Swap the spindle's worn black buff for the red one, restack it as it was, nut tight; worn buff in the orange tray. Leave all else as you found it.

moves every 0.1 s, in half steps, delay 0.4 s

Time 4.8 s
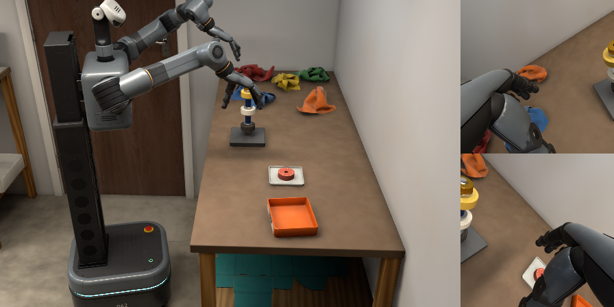C528 R509673657499600500598501519096t517487622i529606624m506607625r482607621e410641603 L490660750500600501402500481096t517513622i529394623m506393625r482393621e428641821

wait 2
Lr501511502
Lr504542495
Lr505564468
Lr504554450
Lr501527455
hold
Lr500501492
Lr500499495
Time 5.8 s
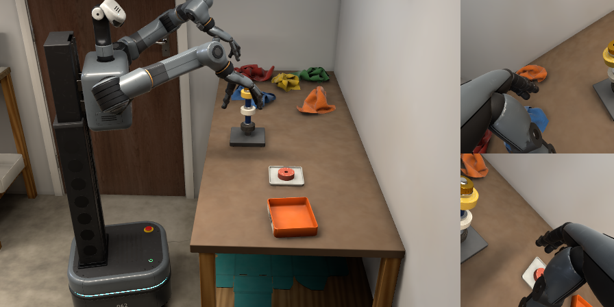C528 R509673657499600500598501519096t517487622i529606624m506607625r482607621e410641603 L490660750500600501402500481096t517513622i529394623m506393625r486434616e428641821

hold
Rr501490501 Lr500499497
Rr504458495
Rr505436468
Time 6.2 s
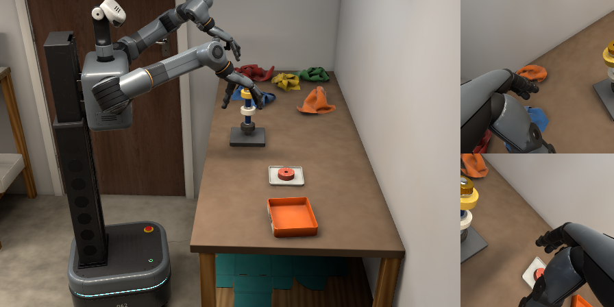C528 R509673657499600500598501519096t517487622i529606624m506607625r482607621e410641603 L490660750500600501402500481096t517513622i529394623m506393625r487461571e428641821

Rr504446448
Rr501474453
Rr500496474
Rr500500492
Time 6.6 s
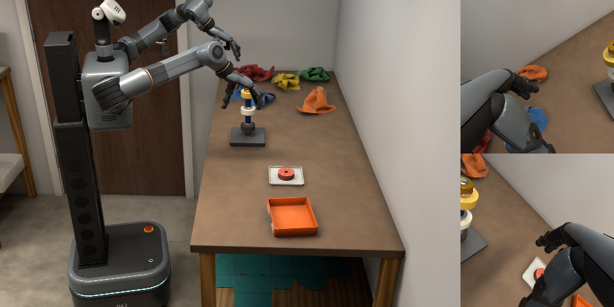C528 R509673657499600500598501519096t517487622i529606624m506607625r483593622e410641603 L490660750500600501402500481096t517513622i529394623m506393625r487460567e428641821

Rr500500497
R500494500 L500494500
R500480500e500482500 L500480500e500482500
R500464500e500464500 L500464500e500464500
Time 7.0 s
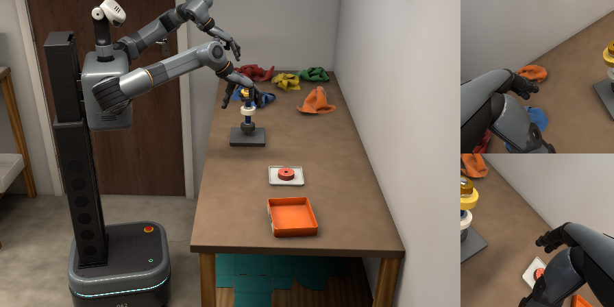C528 R509673657499600500598501519096t517487622i529606624m506607625r487540570e410641603 L490660750500600501402500481096t517513622i529394623m506393625r487460567e428641821

R498454501e502458499 L498454501e500456500
R498450501e502460499 L498452501e500456500
R500456500e500458500 L500456500e500456500
R500468500e496456500 L500468500e501462502
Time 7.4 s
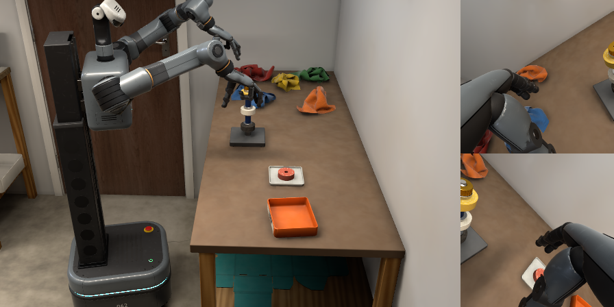C528 R509671657499600500598501519096t517487622i529606624m506607625r487540567e410640603 L490658750500600501402500481096t517513622i529394623m506393625r487460567e428640821

R500484500e496470500 L500484500e499478503
hold
L500500500
hold
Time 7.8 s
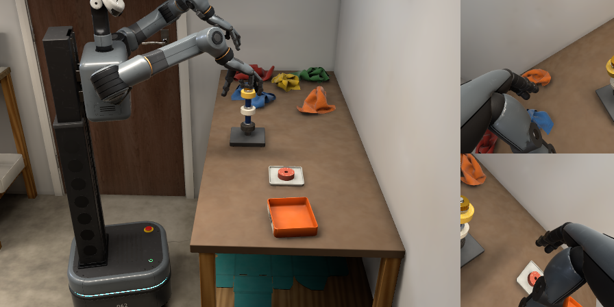C528 R509660657499600500598501519096t517487622i529606624m506607625r487540567e411630603 L490648750500600500402500481096t517513622i529394623m506393625r487460567e428630820

hold
R501494513499506498500t500502501i500499501m500498500 L488496514
R504492530501514497500t500507502i499493501m500493500 L472496531
R508490553500532500500t500511502i499489501m500488500 L457494553
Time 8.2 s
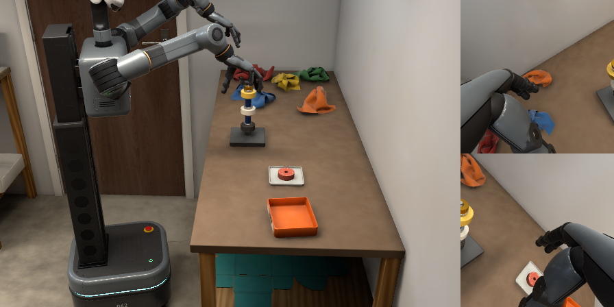C528 R509658657499600500598501519096t517487622i529606623m506607625r487540567e410627603 L490646750500600501402500481096t517513622i529394623m506393625r487460567e428627821

R512486570501552502500t500510501i499486501m500488500e633588523 L445490568
R515484584500570500500t500512500i499488500m500488500e650566560 L444492573
R515486591498578501500t500510500i499488500m500488500e646530592 L445492568
R512488582497574499500t500510500i499489500m500488500e610490595 L456494552
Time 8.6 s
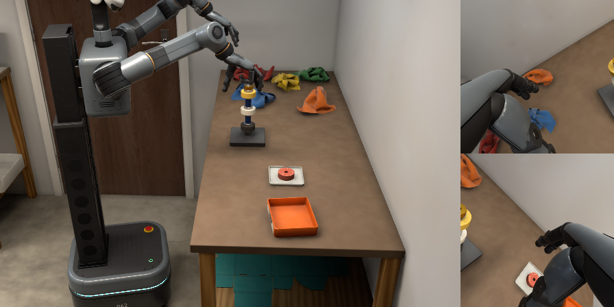C528 R510657660500600501599500514096t517489623i529603624m506605625r487540567e414630603 L487645753500600501402500481096t517513622i529394623m506393625r487460567e425627824

R507490566497564499500t500510500i500495500m500495500e565452578 L471496534
R506494552500558500500t500504500i500496500m500495500e533418567 L484496516
R505500548500556500500t500503500m500497500e513396569 L493496504
R507500547500558500500t500499500i500499500m500499500e507398578
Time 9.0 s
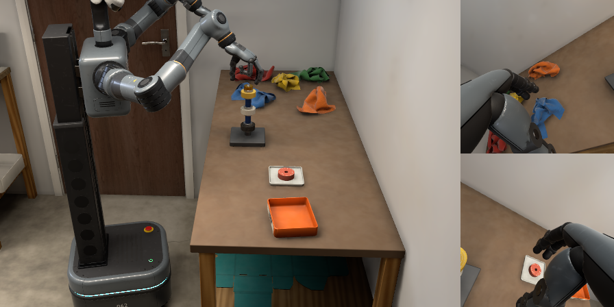C528 R513655677499600502594501465069t517503624i527587625m506589625r487540567e444644614 L475644768500600501402500481096t517513622i529394623m506393625r487460567e410629836

R507502554500566500500t500508499i500496499m500496499r500500499e505402597
R506506561500576500500t500502500i500499500m500499500r500501500e502410620
R506508552500572500500t500506500i500497500m500496500r500500499e498434618
R503510540500560500500t500499500i500502500m500501500r500500501e496460598 L500500500
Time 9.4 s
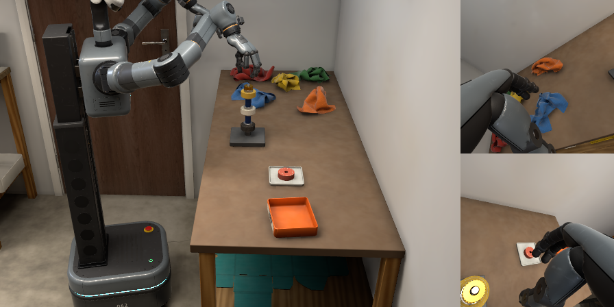C528 R514654690499600500568500427054t517511624i527581625m506582625r487540567e454627631 L471643773500600501402500481096t517513622i529394623m506393625r487460567e404629839

R501516525502540499500i500501500e498480567
R502520511502522499500e498492536
R501516502500510500500
hold
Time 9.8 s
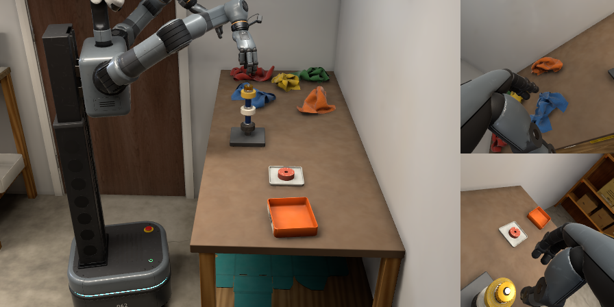C528 R516655702499600500521500402048t517515624i526578625m506579624r487540567e455609655 L471643773500600501402500481096t517513622i529394623m506393625r487460567e404629839

R498502501r500500499
hold
R500500500
R500510500e498496504
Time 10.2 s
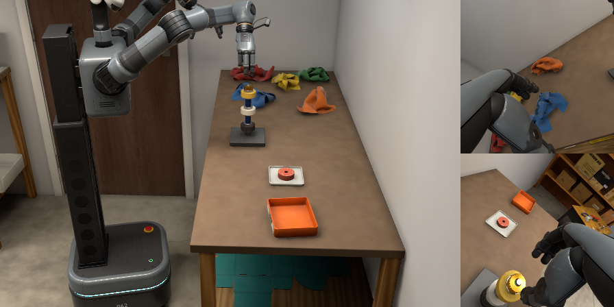C528 R516659705500600500499500400049t517514623i527579625m506580624r487540567e454606665 L471643773500600501402500481096t517513622i529394623m506393625r487460567e405629839

R501526502e495492508
R500538504e496492512
R499546505e495492515
R500544504e493492516
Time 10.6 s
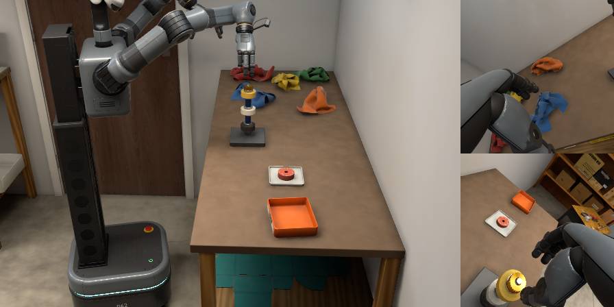C528 R516659706500600500499500400049t517514623i527579625m506580624r487540566e454606665 L471643773500600501402500481096t517513622i529394623m506393625r487460567e405629839

R501534502502500499500e491490517
R500526500e494494510
R498522501
R500516500
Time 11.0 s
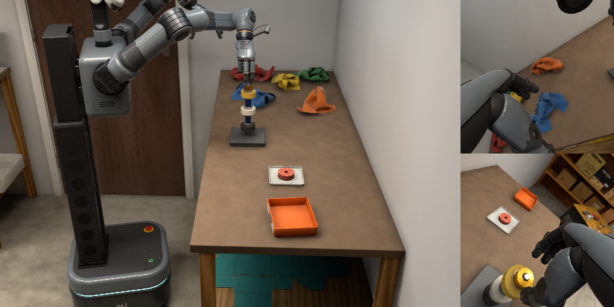C528 R516667706500600500500500400049t517514623i527579625m506580624r487540566e454605667 L471643773500600501402500481096t517513622i529394623m506393625r487460567e404629839

hold
hold
hold
hold
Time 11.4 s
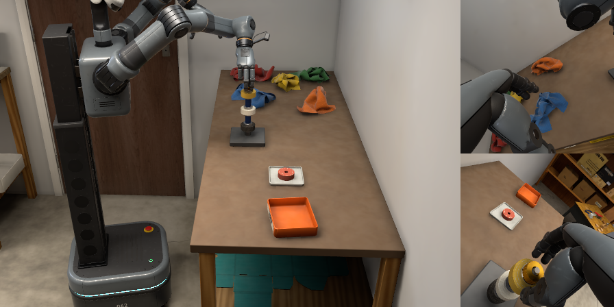C528 R516673707500600500500500400049t517514623i527579625m506580624r487540566e453604670 L471643773500600501402500481096t517513622i529394623m506393625r487460567e404629839

R500500500
Rt500504500i500496500m500497500
R499500498t500505500i500495500m500496500
Rm500496500
R499500498499500498500t500504500i500495500m500496500
Rt500504500i500495500m500496500
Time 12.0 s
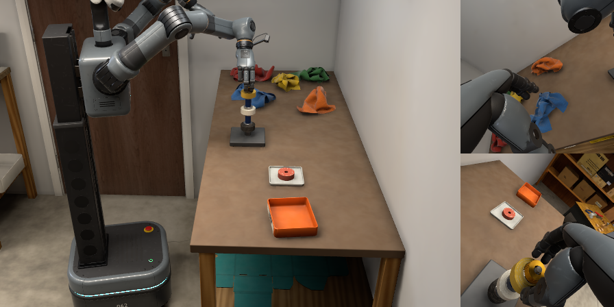C528 R516674707500600500500500400049t517514623i527579625m506580624r487540566e453604670 L471643773500600501402500481096t517513622i529394623m506393625r487460567e404629839

Ri500495500m500496500
Rt500504500i500495500m500496500
Rt500504500i500495500m500496500
Rt500504500i500500499m500496500
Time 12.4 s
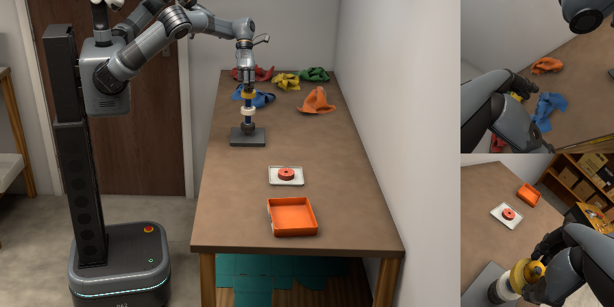C528 R516674706501600500500500400038t517519624i526573625m506575624r487540566e453604670 L471643773500600501402500481096t517513622i529394623m506393625r487460567e404629839

Rt500504500i500501500m500496500
Rt500499500m500499500
Rt500510498i499493499m500496499
Rt502523493i499486497m500489496r500500497
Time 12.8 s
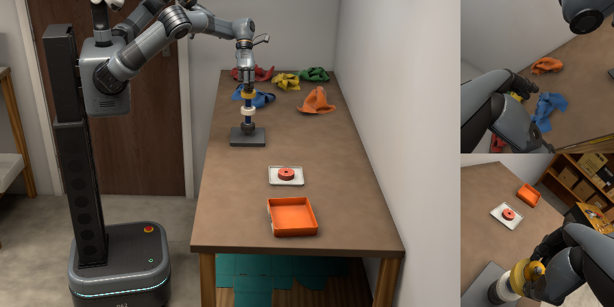C528 R516674706501600500500500400030t517524624i526569625m506570624r487540566e453604670 L471643773500600501402500481096t517513622i529394623m506393625r487460567e404629839

Rt502524493i499486497
Rt503525491i499486496m500488495r500500497
R498500501500498500500t503526491i499486496m500487495r500500497
R498500501500492500500r500500497
R498498501500486500500r500500497
